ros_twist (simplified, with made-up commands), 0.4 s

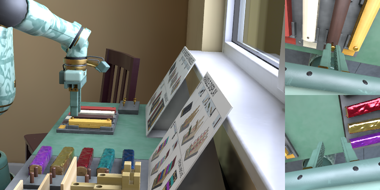R 338 -328 127, 0 0 -100, -23 -97 0, 39. L 357 -49 76, 0 0 -100, -23 -97 0, 9. Camera 235 -1672 460, 21 95 -21, 98 -21 4

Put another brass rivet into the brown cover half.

right_twist: {linear: {x: 0.000, y: 0.000, z: 0.000}, angular: {x: 0.00, y: 0.00, z: 0.00}}
right_gripper: {position: 0.039}
left_twist: {linear: {x: -0.001, y: 0.001, z: -0.046}, angular: {x: 0.00, y: 0.00, z: 0.00}}
left_gripper: {position: 0.000}
